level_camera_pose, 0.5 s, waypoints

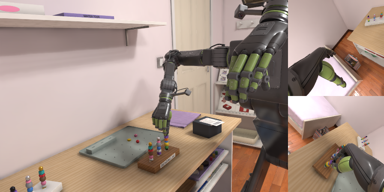R 73 395 965, 0 100 0, -40 0 -92, 2, tips 17 35 125, 16 59 125, 6 45 74, -10 41 66, -21 39 59. L 213 107 459, 0 100 0, 85 0 53, 96, tips 15 12 123, 21 -106 124, 4 -106 125, -13 -107 122, -28 -104 102. Base. Camera 511, -2 22 97, 100 7 0
R518599491500600500460500408002t500500500i500500500m500500500r500500500l500500500 L553527365500600500585500553096t500500500i500500500m500500500r500500500l500500500 B500500500

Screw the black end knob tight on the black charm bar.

R518599491500600500460500408008t490497500i508504501l500500501
